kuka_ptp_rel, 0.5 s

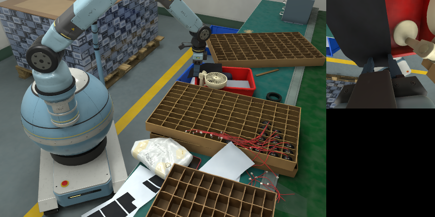R joints -75 45 16 93 -16 45 32, 220 709 62, 1 0 -100, 91 -41 1, 42. Camera 1343 180 823, -74 23 -64, 29 96 0

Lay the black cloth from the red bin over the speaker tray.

PTP_REL {A1 -0.11, A2 0.53, A3 -0.14, A4 -0.07, A5 -0.13, A6 -0.44, A7 0.09}
